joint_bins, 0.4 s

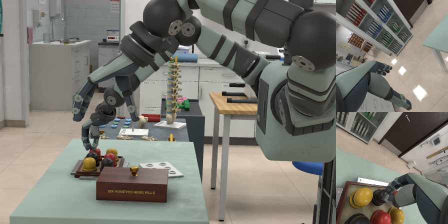R joints 125 -2 6 85 28 -10 29, 620 -250 76, -1 -1 -100, 79 -61 -1, 8, tips 13 29 104, 20 50 105, 5 50 106, -8 34 56. L joints 167 61 41 103 74 -15 -54, 467 377 310, 0 0 -100, -100 0 0, 81, tips 13 10 103, 18 -89 104, 3 -89 105, -11 -90 102. Torso joints 675. Base. Camera 329 1215 482, 3 -98 -19, -100 -4 3

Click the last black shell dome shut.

114 132 125 124 125 138 128 29 128 128 128 128 128 128 128 128 128 128 128 128 126 127 128 127 127 128 128 255 128 128 128 128 128 128 128 128 128 128 128 128 128 128 128 128
